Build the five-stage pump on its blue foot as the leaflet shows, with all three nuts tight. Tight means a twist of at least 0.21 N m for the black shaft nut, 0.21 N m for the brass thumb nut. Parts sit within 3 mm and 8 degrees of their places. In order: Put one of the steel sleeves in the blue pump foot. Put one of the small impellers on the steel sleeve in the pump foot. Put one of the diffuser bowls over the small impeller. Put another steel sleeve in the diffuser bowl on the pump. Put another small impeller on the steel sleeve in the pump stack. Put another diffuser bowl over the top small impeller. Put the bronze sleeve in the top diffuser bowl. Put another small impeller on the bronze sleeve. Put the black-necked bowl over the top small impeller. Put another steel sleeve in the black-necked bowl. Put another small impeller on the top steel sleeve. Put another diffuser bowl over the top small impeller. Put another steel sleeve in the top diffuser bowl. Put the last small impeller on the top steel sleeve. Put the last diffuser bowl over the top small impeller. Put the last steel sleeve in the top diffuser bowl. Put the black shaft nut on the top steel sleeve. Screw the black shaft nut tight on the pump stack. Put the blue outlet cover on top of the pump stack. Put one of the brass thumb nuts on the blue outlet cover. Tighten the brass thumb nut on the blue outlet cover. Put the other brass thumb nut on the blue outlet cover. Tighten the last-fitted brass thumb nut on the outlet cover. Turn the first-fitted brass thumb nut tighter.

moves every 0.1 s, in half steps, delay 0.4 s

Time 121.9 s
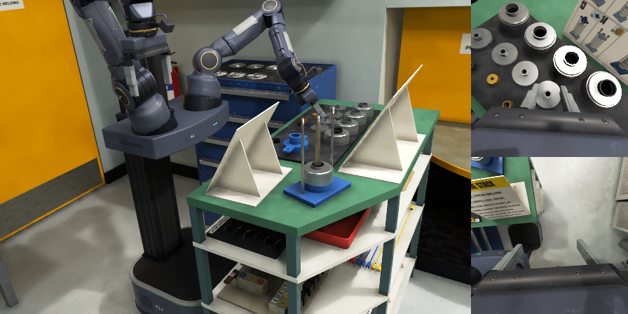C524 R445559498500600500446500416110e393496557 L578630631556583506511500401042e536537691

L497558502
L499548503e520542497
L497528502
hold
L498498501
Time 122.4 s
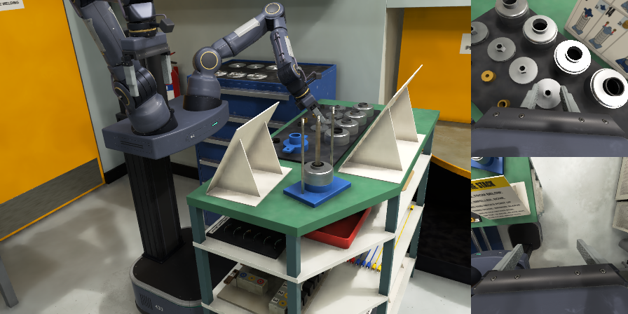C524 R445559498500600500446500416110e393496557 L578640631556583506511500401042e540542689

L498498501501500502460
L500500500501500502460
L500498500500500500460
hold
L497498502500500500460
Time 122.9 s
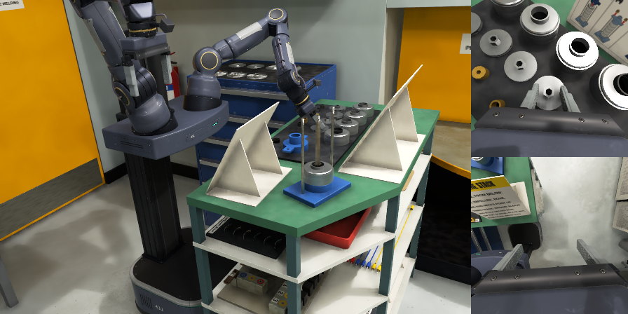C524 R445559498500600500446500416110e393496557 L578642631555583506512500401042e541546689

hold
hold
hold
hold
hold
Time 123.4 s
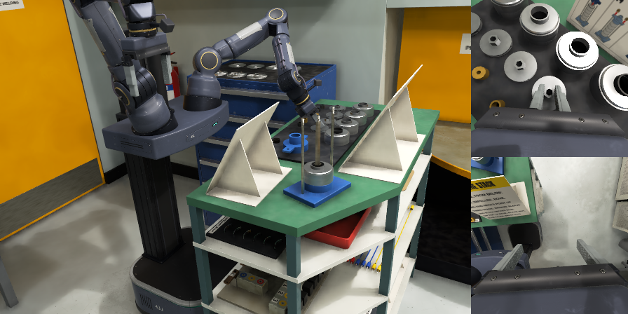C524 R445559498500600500446500416110e393496557 L578642631555583507512500401020e541546689

L498472501
L499444498
L498416482499504498500e472444501
L493406462500508500500e472446494
L489412436500518500500
L485430415500526500500
L484440402500530500500
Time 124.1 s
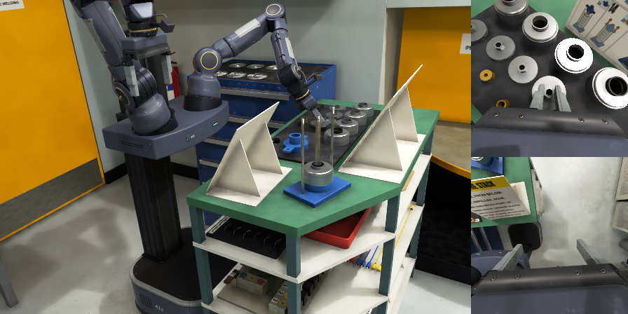C524 R445559498500600500446500416110e393496557 L578633630555583506511500401020e538538690

L482444396500532500500e509494457
L483448397499530498500e511500458
L482448398499530498500e512502455
L482446398500530500500e510502451
L481446397500530500500e511504449
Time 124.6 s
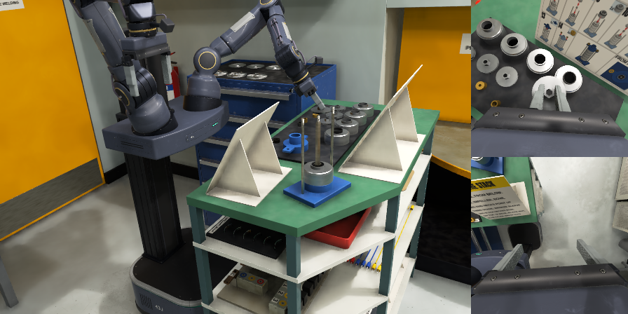C524 R445559498500600500446500416110e393496557 L574613605555583493486500401020e535531681

L481446397497530499500e510506447
L481446397497530499500e509506445
L482446398500530500500e506508442
L480446399500530500500e506512437
L479446398499530498500
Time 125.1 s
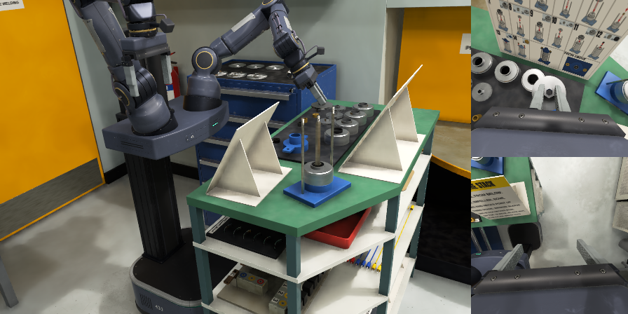C524 R445559498500600500446500416110e393496557 L570601581552583480463500407020e538531669

L481448401499530498500
L480450399497530499500
L479452398498530501500e496522425
L475460395499528498500e491526416
L470472394499524498500e483526407
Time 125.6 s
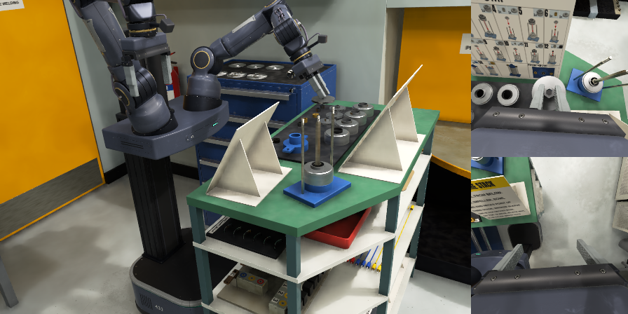C524 R445559498500600500446500416110e393496557 L565586552543583466437501422020e539533652

L468488395499514498500e472524402
L468498402e462522404
L470506417e461522414
L475508438
L485506460
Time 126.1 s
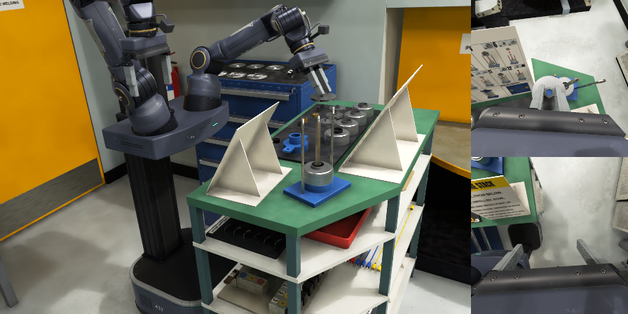C524 R445559498500600500446500416110e393496557 L559580527536583458424500435020e535539630

L492504479
L497500495
hold
hold
hold
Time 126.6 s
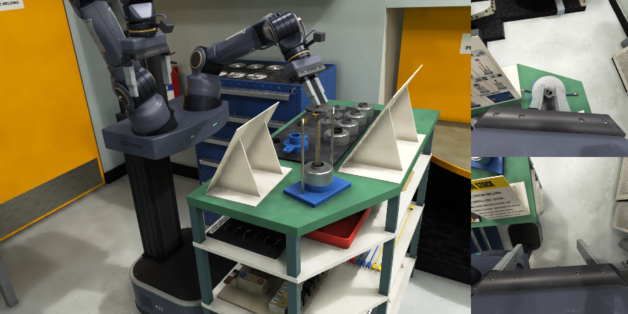C524 R445559498500600500446500416110e393496557 L553582511536583458424500435020e527543614

hold
hold
L499498506
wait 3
L499512503498500501500
L499528503498502501500
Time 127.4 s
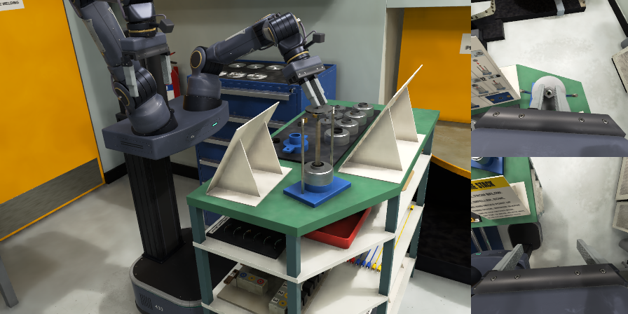C524 R445559498500600500446500416110e393496557 L553582512536583458424500436020e527543614

L499542503
L499550503
L498566504e515532502
L498580504e517540501
L499596503e516544499
L499600503e514544496
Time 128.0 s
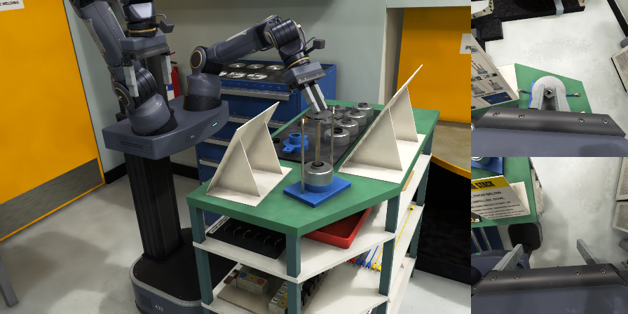C524 R445559498500600500446500416110e393496557 L553589511535583457423500436020e529546615

L500590504e511542495
L500578504
L500552504
L499530503500500500518
L499512503
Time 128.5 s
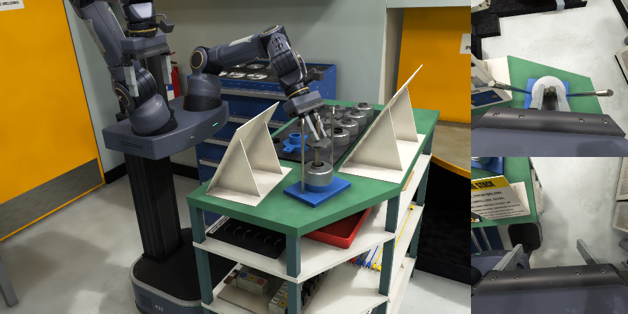C524 R445559498500600500446500416110e393496557 L553612512535583457423500436020e533557615

hold
hold
hold
L499498503
hold
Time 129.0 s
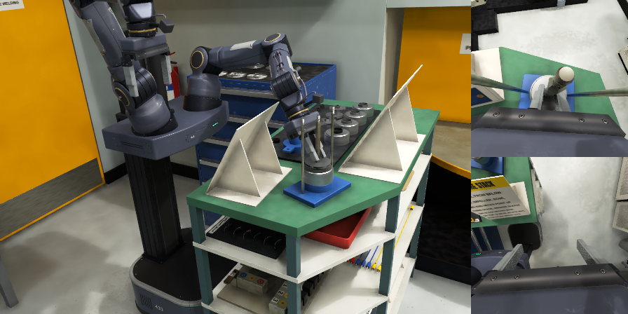C524 R445559498500600500446500416110e393496557 L553622512535583457423500436020e534560614

hold
L492476510
L484450519
L477422531e507452531
L472408538e506446536
L471402541e502442537
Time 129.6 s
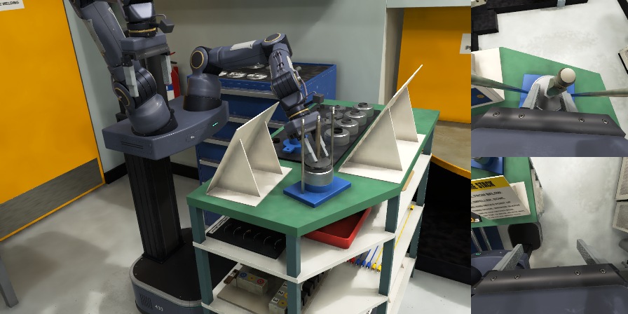C524 R445559498500600500446500416110e393496557 L553621512535583457423500436038e534559615

L475402546500500500524e499440540
L491416562500496500500e506448555
L513436579499494498500e514456572
L536464593499492498500e519466584
L551486598499490498500e521476591
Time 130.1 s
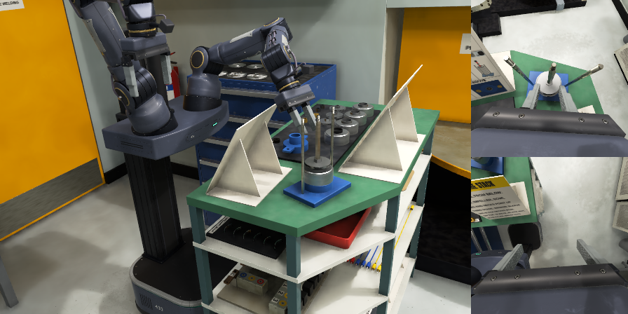C524 R445559498500600500446500416110e393496557 L546598521536583457423500436038e535544624

L558500598497488499500e518484590
L559502600499488498500e514486590
L557506599499490498500e508490589
L557510599499490498500e503490588
L558516598499490498500e499494585
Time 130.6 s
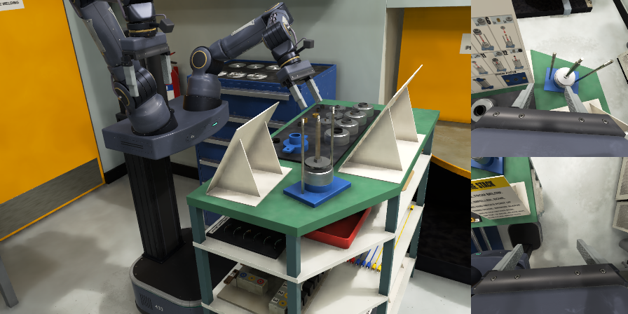C524 R445559498500600500446500416110e393496557 L555590543540581458428500431062e539536646

L557518596499490498500e497496579
L555524593499490498500e495500576
L555528593499490498500e492502571
L552534592499490498500e490506567
L552538592498490497500e489510566
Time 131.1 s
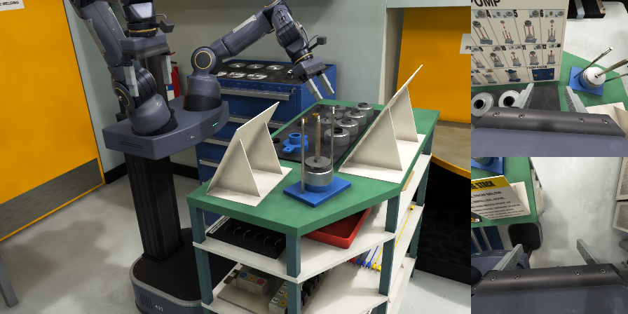C524 R445559498500600500446500416110e393496557 L572594570546580461435500424062e540534668

L551540591498490497500e490512560
L554542591499490498500e491514557
L552540588499492498500e489516551
L550546589499492498500e490520549
L546552582499492498500e494526544
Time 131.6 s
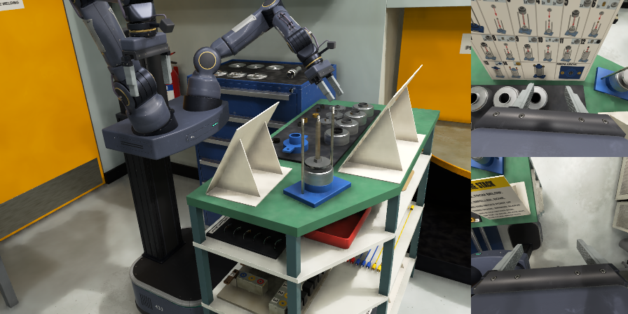C524 R445559498500600500446500416110e393496557 L585602592550579464442500419062e537535686

L540554572e499530536
L532554560e500532531
L526546545e502528522
L514530527
L507516515
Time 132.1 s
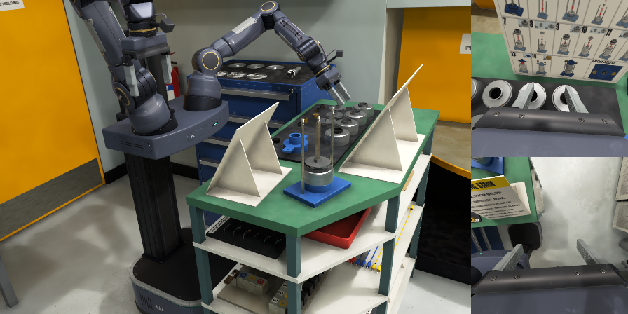C524 R445559498500600500446500416110e393496557 L598615613553578466447500415062e535541698

L503506508
hold
hold
hold
hold
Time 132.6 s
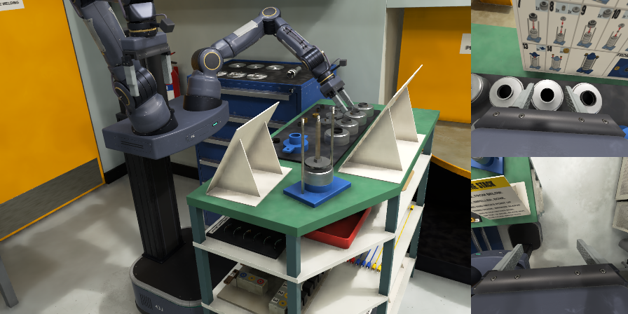C524 R445559498500600500446500416110e393496557 L602623620553578467447500415062e535545702

hold
L496498498
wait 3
L498522501
L499544503
L499554503e515542502
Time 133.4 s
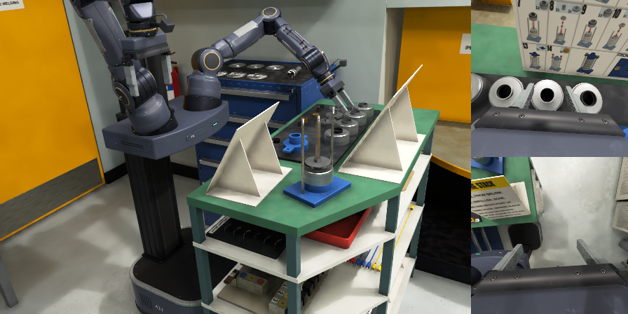C524 R445559498500600500446500416110e393496557 L602623619553578467447500415062e535545701

L499548503
L498528501
hold
hold
L497498502500500500460
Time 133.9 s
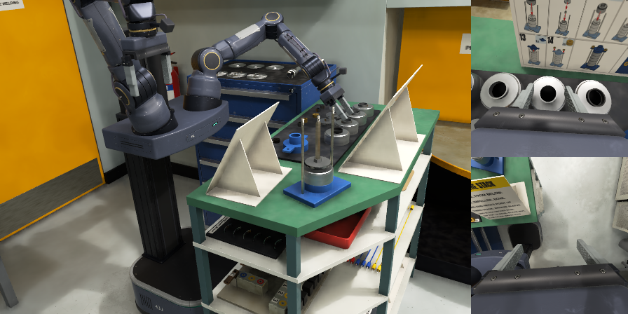C524 R445559498500600500446500416110e393496557 L602633619553578467447500415062e538552701

L498498501500500500460
L498498501499500498460
L498498501499500498460
L497498499500500500460
hold
hold
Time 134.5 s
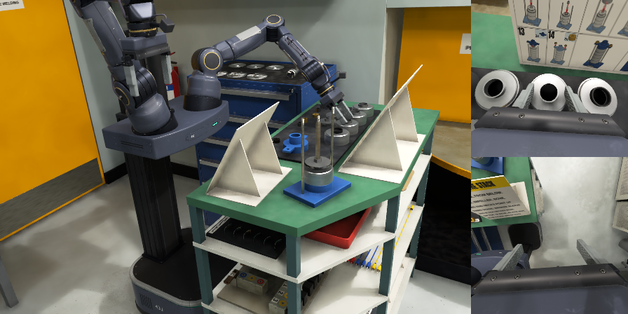C524 R445559498500600500446500416110e393496557 L602634619553578467447500415048e538553701

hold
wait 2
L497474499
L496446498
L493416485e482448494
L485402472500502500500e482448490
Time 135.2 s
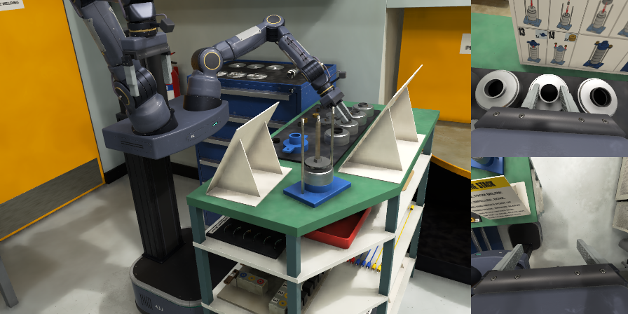C524 R445559498500600500446500416110e393496557 L602634620553578467447500415041e538553701

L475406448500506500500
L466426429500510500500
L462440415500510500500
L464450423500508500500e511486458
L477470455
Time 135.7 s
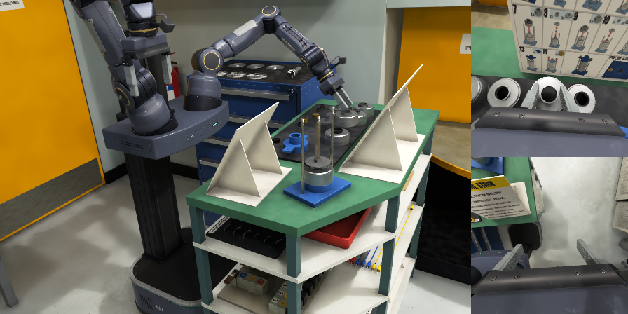C524 R445559498500600500446500416110e393496557 L599615613553578465445500416038e535541699

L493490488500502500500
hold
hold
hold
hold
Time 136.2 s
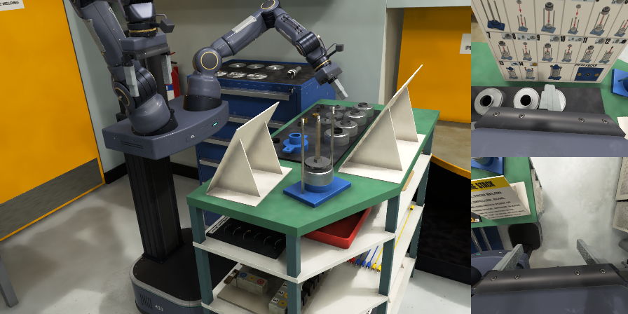C524 R445559498500600500446500416110e393496557 L593605599550578463441500420000e536537691

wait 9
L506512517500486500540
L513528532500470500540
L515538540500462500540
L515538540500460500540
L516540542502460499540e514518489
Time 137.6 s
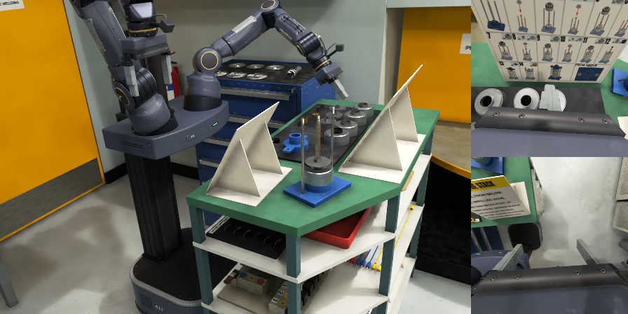C524 R445559498500600500446500416110e393496557 L593606600551578464443500418000e536537691

L516538542502460499540
L516540544500460500527
L513534539499464498500
L509528530500472500500
L504516518500482500500
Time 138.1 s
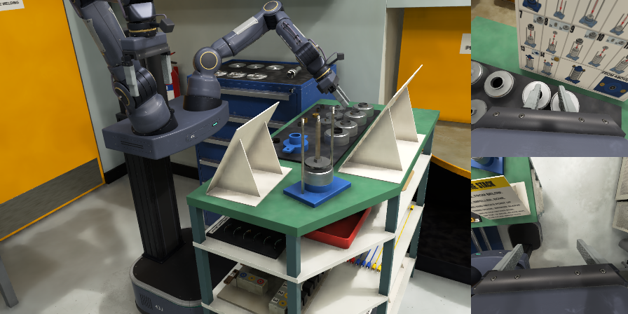C524 R445559498500600500446500416110e393496557 L598616610561578484475500403049e539540688

L502506511500490500500
hold
hold
hold
hold
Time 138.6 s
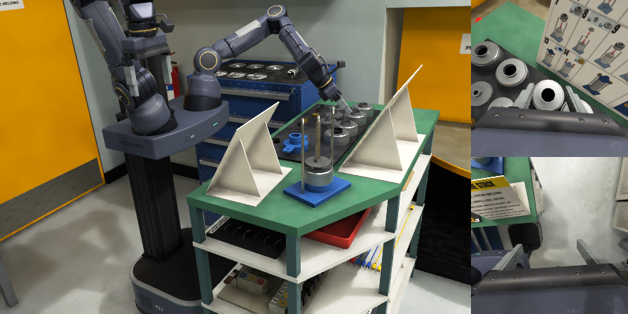C524 R445559498500600500446500416110e393496557 L600622617563578498497500400062e541543685

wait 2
L497522499502500499500e510520496
L497546499e517538494
L497558499
L498548501
L497526499
L496510500
hold
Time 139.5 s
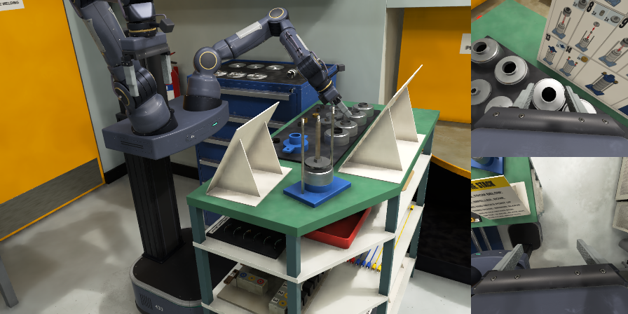C524 R445559498500600500446500416110e393496557 L600629617563578499497501400062e544548684

L498498501500500500460
L498498501500500500460
L498498501500500500460
hold
L498498501500500500460
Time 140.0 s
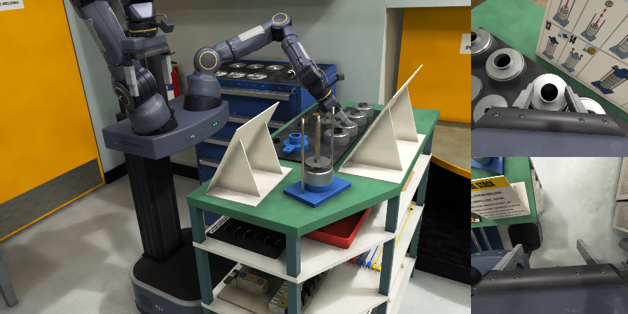C524 R445559498500600500446500416110e393496557 L600634617563578499497501400062e544550684

L498498501500500500460
hold
hold
hold
hold
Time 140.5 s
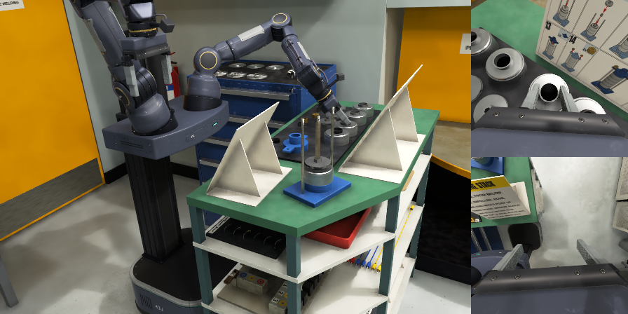C524 R445559498500600500446500416110e393496557 L600634617563578499497501400041e544550684

L500472500
L499442498
L492410484499504498500e479450504
L481398465499510498500e478450499
L472404440500520500500e484458486
L466422422500526500500e491468475
L461432411499528498500e496478467
L458434406499530498500e498482466
